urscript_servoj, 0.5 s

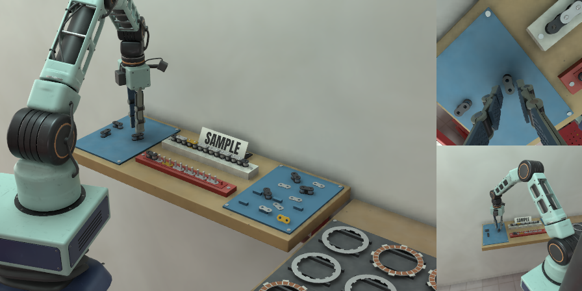R joints 7 43 13 87 -11 51 57, 588 19 939, 0 0 -100, -74 -68 0, 26. Torso joints 398. Base. Camera -1154 -693 1846, 85 23 -47, 26 -97 0
servoj([0.1194, 0.7518, 0.2270, 1.5223, -0.1983, 0.8951, 1.0002])
rq_move(207)
set_torso([0.398])
set_base([0.000, 0.000, 0.0000])

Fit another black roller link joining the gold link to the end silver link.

servoj([0.1121, 0.7831, 0.2172, 1.5243, -0.2016, 0.8608, 1.0109])
